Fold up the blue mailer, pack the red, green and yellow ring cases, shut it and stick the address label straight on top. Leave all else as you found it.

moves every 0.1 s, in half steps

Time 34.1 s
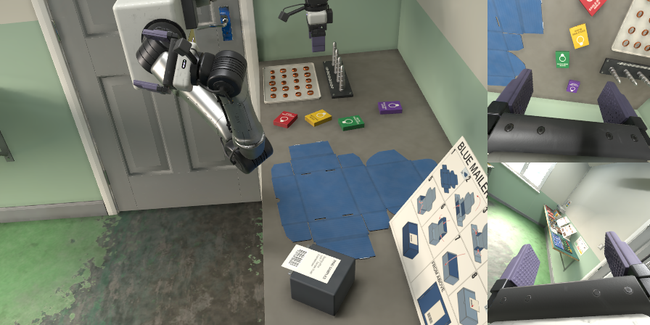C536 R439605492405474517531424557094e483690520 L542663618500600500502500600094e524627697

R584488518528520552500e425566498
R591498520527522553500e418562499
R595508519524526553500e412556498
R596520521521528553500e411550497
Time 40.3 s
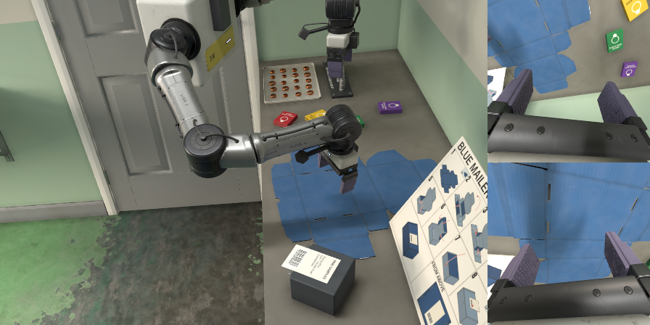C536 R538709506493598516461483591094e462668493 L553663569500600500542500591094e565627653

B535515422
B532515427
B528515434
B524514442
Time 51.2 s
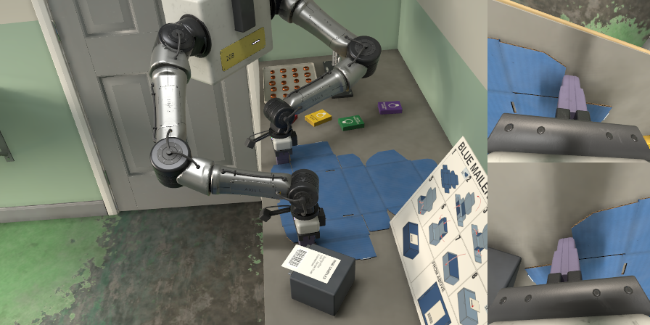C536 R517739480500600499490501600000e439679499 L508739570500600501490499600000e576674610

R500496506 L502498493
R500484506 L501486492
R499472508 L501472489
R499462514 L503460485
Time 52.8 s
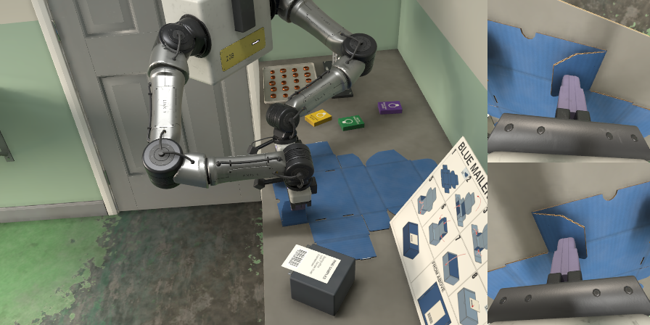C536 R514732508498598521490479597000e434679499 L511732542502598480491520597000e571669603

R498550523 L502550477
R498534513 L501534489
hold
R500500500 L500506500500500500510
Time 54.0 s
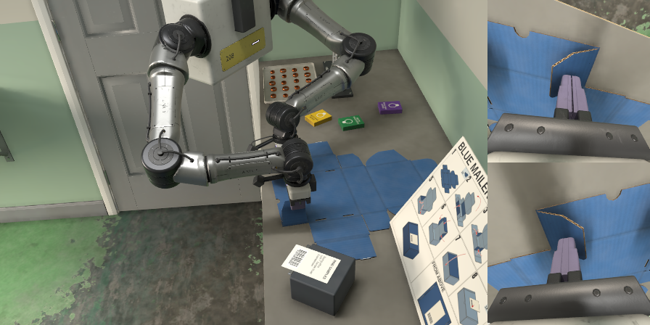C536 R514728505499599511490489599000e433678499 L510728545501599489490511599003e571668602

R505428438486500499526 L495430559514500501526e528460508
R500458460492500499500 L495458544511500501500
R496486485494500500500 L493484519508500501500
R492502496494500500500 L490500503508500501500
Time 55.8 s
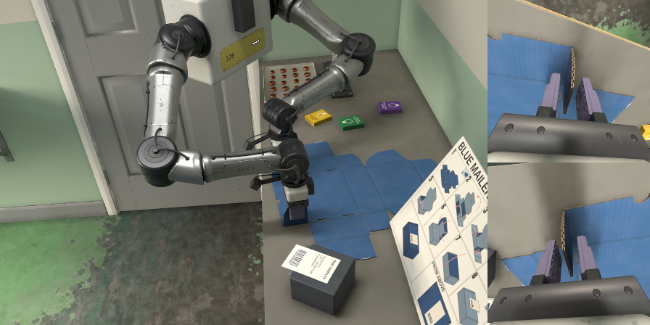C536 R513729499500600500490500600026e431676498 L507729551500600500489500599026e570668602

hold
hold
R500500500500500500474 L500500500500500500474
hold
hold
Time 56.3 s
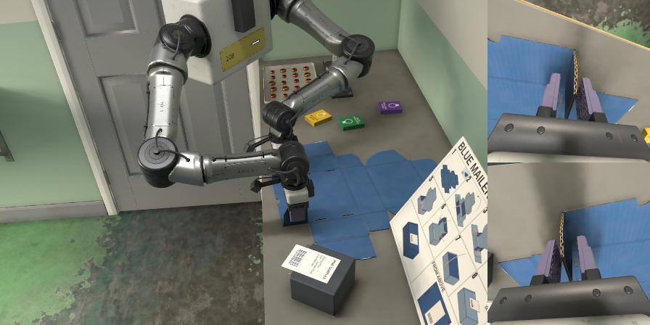C536 R513730499500600500490500600026e431677498 L507730551500600500489500599026e569669601

hold
hold
hold
hold
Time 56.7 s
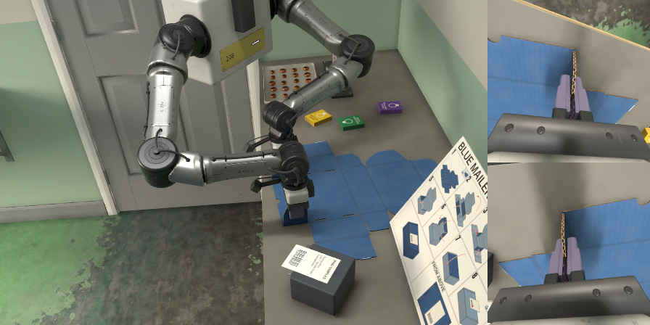C536 R513730499500600500490500600002e431677498 L507730551500600500490500599003e569669601

hold
R498500501 L500500500
R494500508 L498500507500500500500
R486500514500504500500 L494500515500502500500
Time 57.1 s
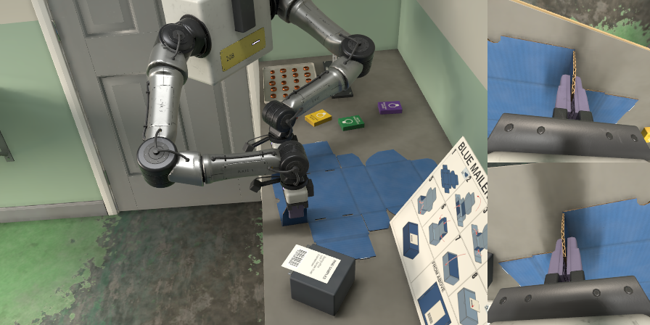C536 R512730499500600500491500600002e431677499 L507730551500600501490499600002e569669602

R472500529500508500500 L486502530498506501500
R460500542500510500500 L481502542500510500500e507498505
R448500557500514500500 L474500556500512500500e510496505
R442500565501516502500 L472500563500516500500
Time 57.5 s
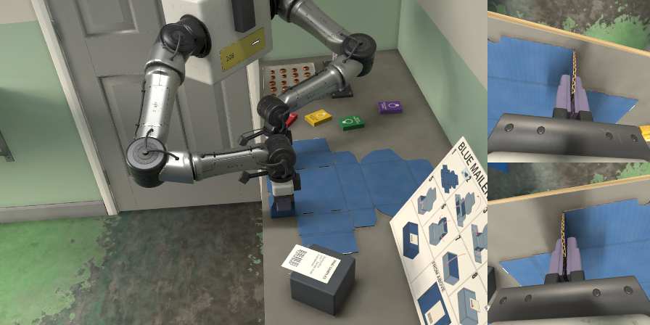C536 R503730508500600499499501600002e424677499 L503730561500600500499500600002e571668603

R440500569503518500500 L473500567500518500500
R440500569503518500500 L476500565500518500500
R444500563503518500500 L478500558500518500500
R448500557501518502500e463488505 L480500551500516500500
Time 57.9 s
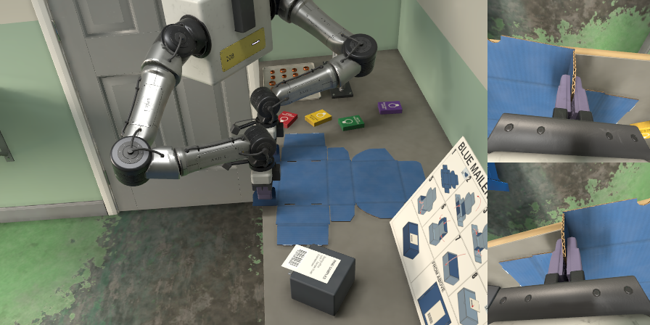C536 R491730522500600499513501599002e413676501 L498730573500600500512500599002e572670604

R458500549501516502500 L484500543500514500500
R467500541501512502500 L488500536500512500500
R476500528503510500500 L494500524500508500500
R486500517503506500520 L496500514500506500520
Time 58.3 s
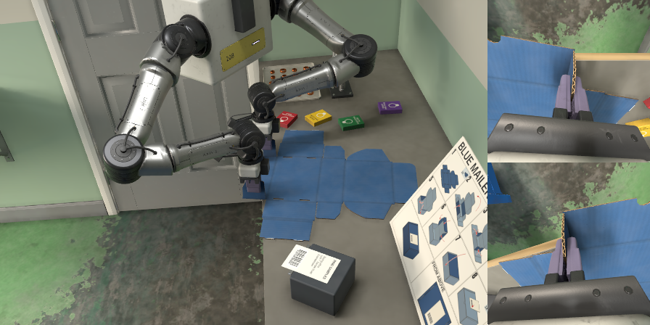C536 R485730529500600500521500598002e408675502 L496730580500600500521500598002e572670605

R494500508
L498500501
R500500500500500500500
R500500500
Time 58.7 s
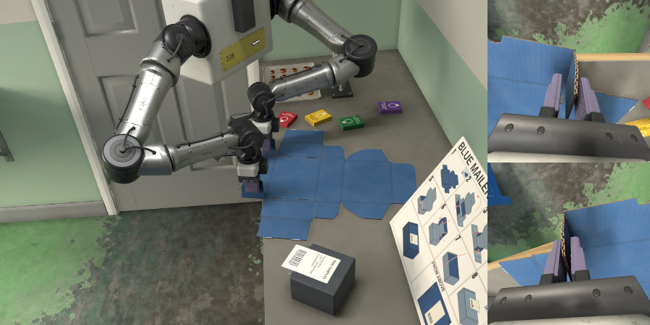C536 R484730530500600500522500598015e408675502 L495730581500600500521500598022e572670605

hold
hold
hold
R500494500 L500494500
R499462496 L501464504e505474493
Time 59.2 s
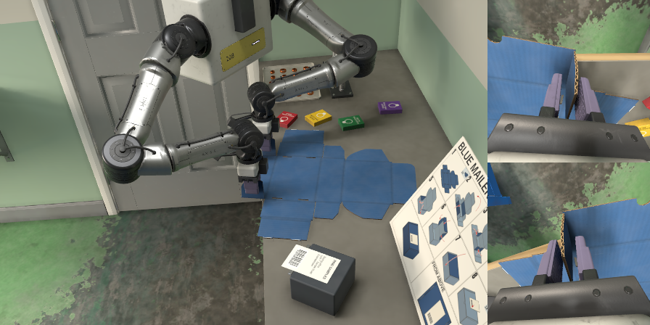C536 R484730530500600500522500598022e408675502 L495730581500600500521500598022e572670605

R505432488500500500478 L509434508500500500478
R534444469 L543444511
R566478452 L580478514
R587500445 L605498519
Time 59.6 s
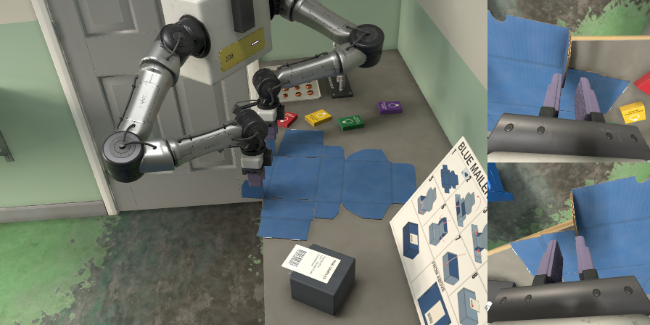C536 R490720524500600500522500598022e412672500 L503720583500600500521500598022e580663609

R588502444 L608502519
R583506440 L601506517e568474581
R582512439 L599512515e563474583
R584518442 L601518517
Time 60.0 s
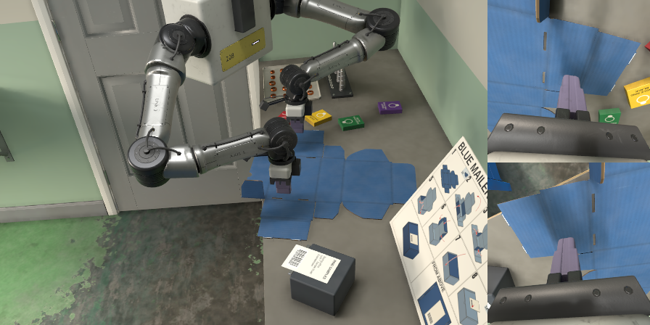C536 R508722512500600501522499598000e428676499 L524722586500600500521500598000e594658626

R586524443 L602524518
R581530444 L598528517
R575536447 L591534515
R560556460 L570554509e516510550
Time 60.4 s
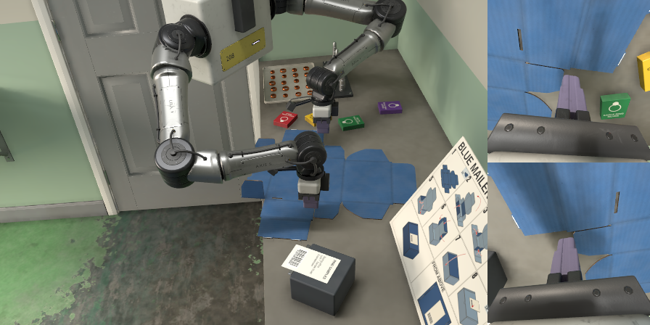C536 R525727501500600501522499598000e443680500 L544727590500600500521500598000e602657643

R542570475 L548570504
R518556490 L521552500
L506522500
R499504498
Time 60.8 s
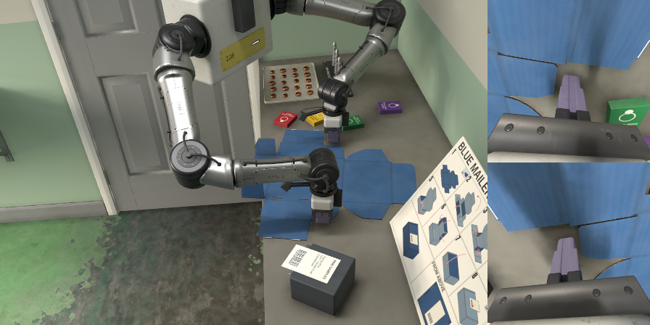C536 R530737498500600501521499598000e449684502 L551737591500600500521500598000e602661646

hold
hold
hold
R501510504 L499508498
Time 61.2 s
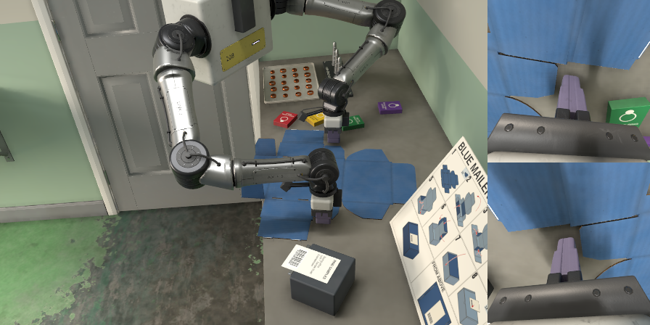C536 R530737498500600500522500598000e449684502 L551737591500600500521500598000e602661646

R502516506 L499516496
R503514510 L498514494
R502506512 L498504491
R503504513 L498504488
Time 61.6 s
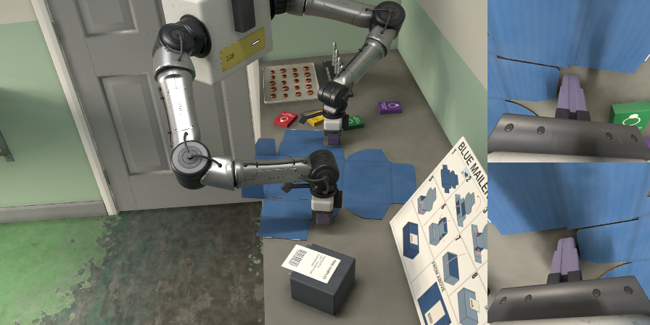C536 R531739499500600500522500598000e450685503 L551739589500600500521500598000e602662645

R502504514 L497502487
R502502512
R501498507 L498498494
R501486507e500490494 L498486494
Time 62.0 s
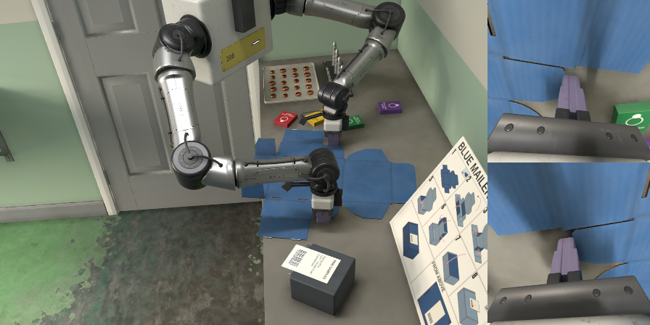C536 R531739500500600500522500598000e450685503 L551739588500600501521499598000e601662644

R502472509 L498470491
R503460513 L497458484
R506458519 L498456479
R508458528 L495458473e499472480
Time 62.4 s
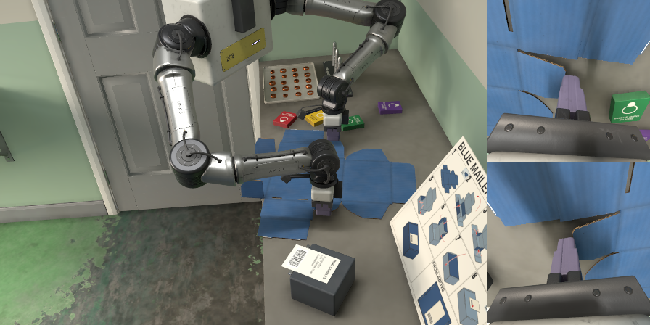C536 R531732502500600499522501598000e450682501 L550732587500600501522499598000e602659643

R510462536 L493460464496500501500e496476477
R512468548513500497500 L491468452486500502500e497482481
R514480556525500495500 L489480444475498505500e497498490
R515496561530500493500 L487494441471498506500
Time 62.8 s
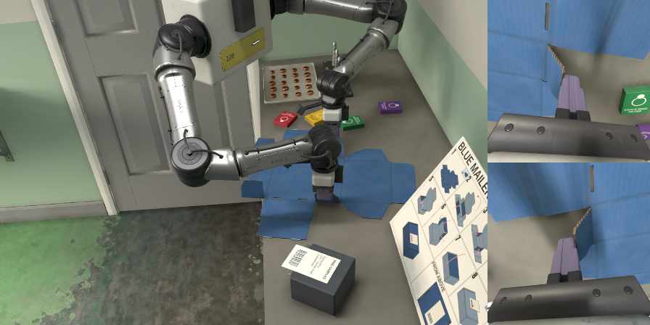C536 R533725510501600507522493597000e451681501 L548725578498600493521507597000e602655640

R513502562528500492500 L485502442471500506500
R513512559519500494500 L485512442
R512518555 L486518444493500501500
R512528548 L489526449
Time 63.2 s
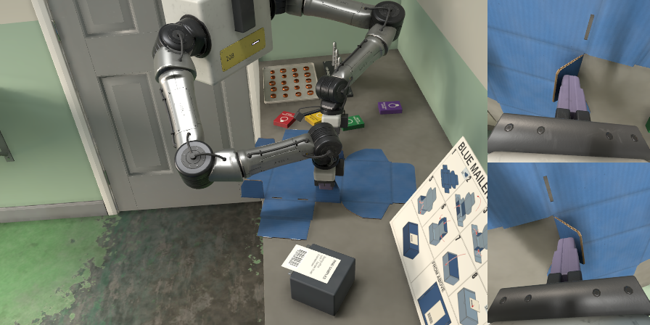C536 R536727522505598520521479595000e453686504 L546727567496598480521520596000e599659635

R511536543 L491536458
R507546536 L494546468
R504548526 L495548478e483528483
R502532512 L498532488e491512489
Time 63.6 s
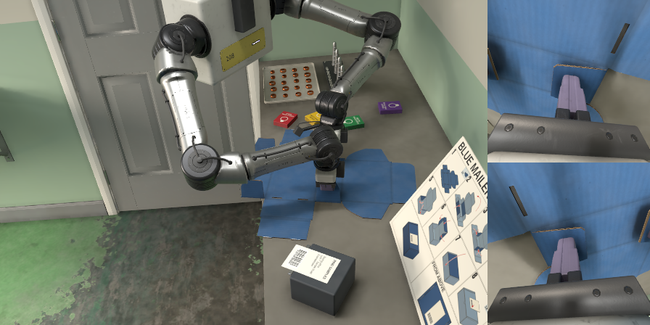C536 R537735529505598520521479595000e454691508 L544736559496598480521520596000e594665629

R501512504 L499512496
hold
hold
hold
R500498497498500501500 L501498502500500500500
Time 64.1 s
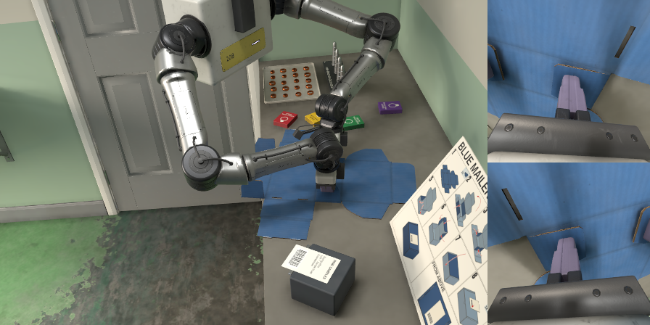C536 R538736530505598520521479595000e455691508 L544737559496598480521520596000e594665629

R496466483490500503500 L504466517509500498500
R490430461480500504500 L508430538520500496500
R489416441480500504500 L513414552520500496500
R493428433485500504500 L521426558515500496500
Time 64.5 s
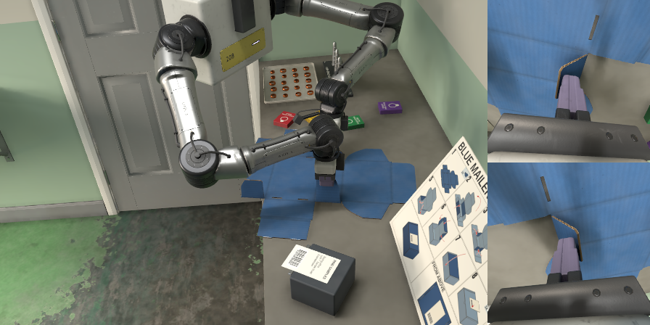C536 R536724521502600509522491597000e455685504 L546724567498600491521509597000e597657630

R523458431491500502500 L551458557509500498500e534456555
R558486430494500502500 L586486545507500499500
R581508429496500501500 L606506536507500499500
R586518428494500500500e581478515 L608516532
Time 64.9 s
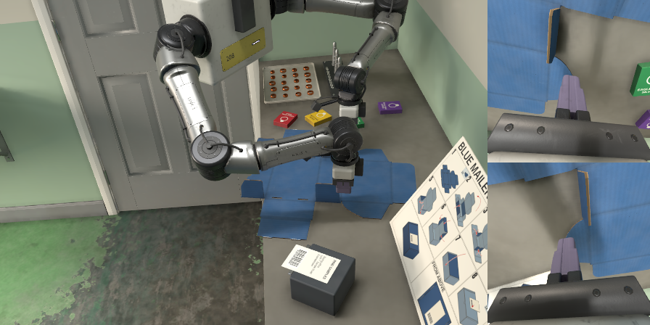C536 R548721506501600505522495597000e464679504 L563721576499600496521504598000e603651643

R577532430494500500500 L600530531504500499500
R569544433493500501500 L590546529506500498500
R556568452 L569566520506500498500e502520521
R539580472494500500500 L546578511504500499500
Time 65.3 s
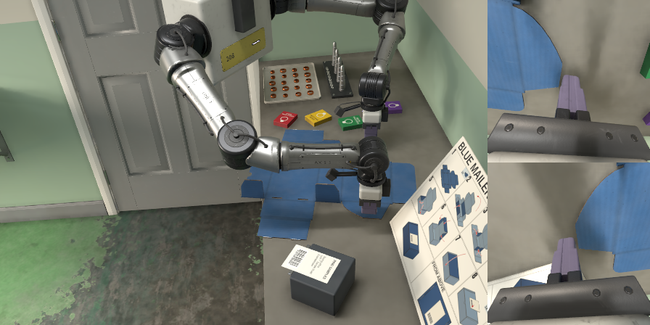C536 R561732495500600502522498598000e480677510 L580732581500600499521501598000e605654652

R517560489 L522556505
R505526496497500500500 L504524502
R500504497
hold
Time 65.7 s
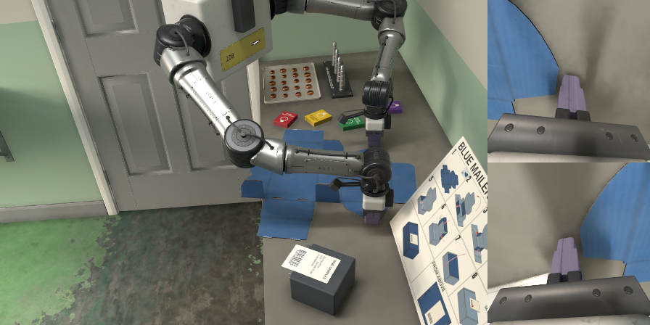C536 R562737494500600500522500598000e484679513 L581737581500600500521500598000e605657652

R501502502 L500500500
R501510504 L499508498
R502516506497498500500 L500516494
R502512509 L499514490
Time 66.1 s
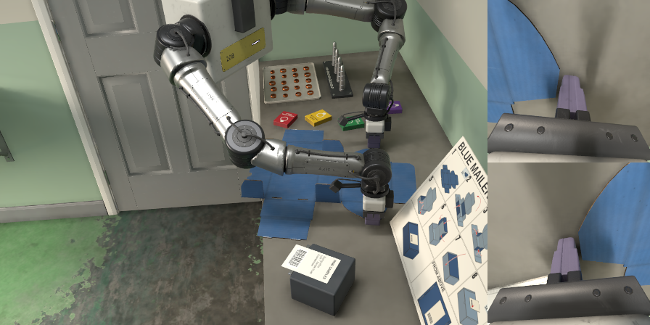C536 R562739494500600499521501598000e484680514 L581739580500600500521500598000e604658651

R503506510 L498506488
R503504513 L497502487
R503504516 L497502490500500500500
R502502512 L498500494
